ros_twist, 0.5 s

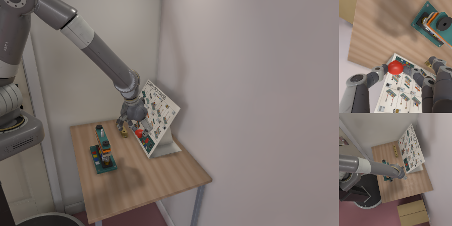R 444 -340 993, 30 0 -95, 2 100 1, 35, tips 0 -30 175, 30 94 176, 0 28 177, -30 97 176. Base. Camera -228 -884 1543, 77 45 -46, 54 -84 9

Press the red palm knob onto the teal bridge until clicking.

twist: {linear: {x: -0.085, y: 0.233, z: 0.085}, angular: {x: 0.00, y: 0.00, z: 0.18}}
gripper: {position: 0.021}
thumb: {thumb_x: 0.000, thumb_y: 0.000, thumb_z: 0.000}
index: {index_x: 0.000, index_y: 0.000, index_z: 0.000}
middle: {middle_x: 0.000, middle_y: 0.000, middle_z: 0.000}
ring: {ring_x: 0.000, ring_y: 0.000, ring_z: 0.000}
cmd_vel: {linear: {x: 0.000, y: 0.000}, angular: {z: 0.000}}
